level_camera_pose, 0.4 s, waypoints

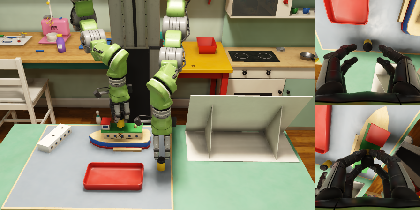R -147 677 1009, 0 100 0, -39 0 92, 4, tips 20 -9 146, 18 11 146, -18 6 146, -18 -6 146. L 11 708 854, 0 100 0, -1 0 100, 51, tips 19 33 147, 18 -33 147, -18 -34 146, -18 33 147. Base. Camera 1585, 0 52 85, 100 0 0
R463669502500600500461500592004t500500500i500500500m500500500r500500500 L503677463500600500499500600051t500500500i500500500m500500500r500500500 B500500500

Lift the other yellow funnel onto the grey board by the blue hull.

R463669502500600499404500529000t499506497i500487494m500489495r500511495 L503677463500600500498500600051r500501500
